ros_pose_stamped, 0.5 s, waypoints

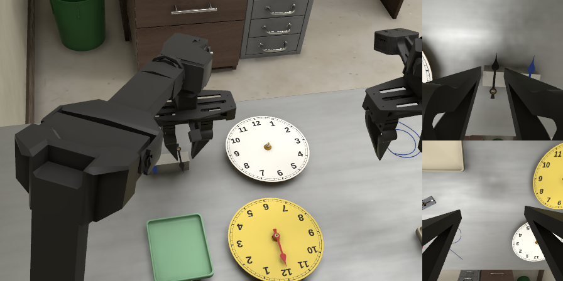R 285 -42 174, -7 1 -100, 0 100 1, 66. L 432 237 59, -8 3 -100, 5 100 2, 24. Camera -88 378 740, 60 -22 -77, -26 -96 6
right_pose: {position: {x: 0.2850, y: -0.0423, z: 0.1745}, orientation: {x: -0.001, y: -0.999, z: -0.004, w: 0.035}}
right_gripper: {position: 0.0660}
left_pose: {position: {x: 0.4315, y: 0.2367, z: 0.0594}, orientation: {x: -0.023, y: -0.999, z: -0.013, w: 0.039}}
left_gripper: {position: 0.0238}

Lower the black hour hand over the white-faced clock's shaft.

right_pose: {position: {x: 0.2850, y: -0.0422, z: 0.1746}, orientation: {x: -0.001, y: -0.999, z: -0.004, w: 0.035}}
left_pose: {position: {x: 0.4298, y: 0.2405, z: 0.0459}, orientation: {x: -0.028, y: -0.999, z: -0.018, w: 0.039}}
